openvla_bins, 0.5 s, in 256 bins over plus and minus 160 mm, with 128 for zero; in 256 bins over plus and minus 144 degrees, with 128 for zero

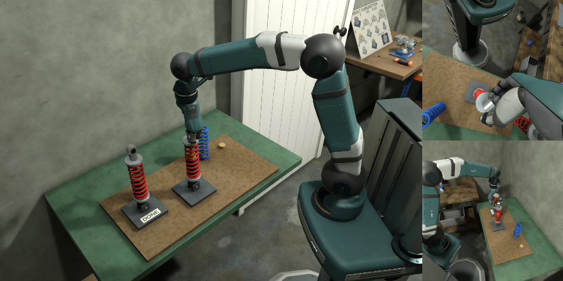R -66 -37 1088, -19 29 94, 28 93 -23, 35, tips 15 21 125, 21 72 125, 4 72 126. Base. Camera 928, -2 -80 -60

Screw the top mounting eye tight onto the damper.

128 127 128 128 128 128 60 128 134 128 128 123 128 128 122 128 128 128 128
